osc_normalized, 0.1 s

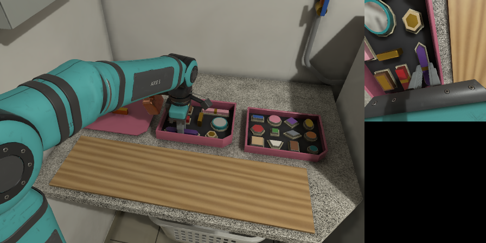R 577 -183 30, 0 0 -100, -99 10 0, 17. Camera -86 -274 678, 73 10 -68, 11 -99 -2

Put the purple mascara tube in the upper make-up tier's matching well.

[0.000, 0.000, 0.000, 0.000, 0.000, -0.007, 0.42]
